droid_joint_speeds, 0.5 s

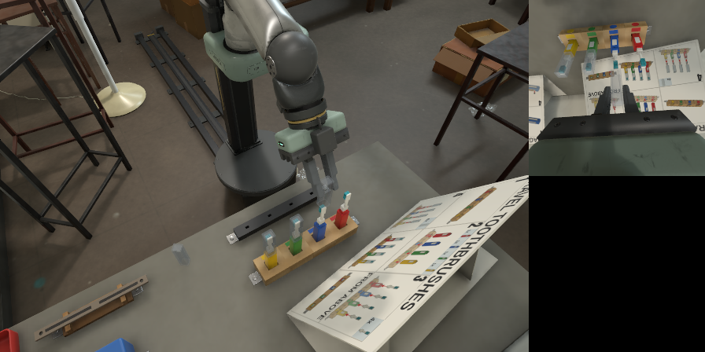R joints 40 48 39 68 -28 43 -3, 754 -208 212, 50 0 -86, 0 100 0, 21. Torso joints 497. Camera 1018 -453 688, -56 27 -78, 50 87 -6

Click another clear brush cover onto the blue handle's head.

[0.01, 0.09, -0.02, 0.11, -0.10, -0.17, 0.07, 1.00, 0.002]
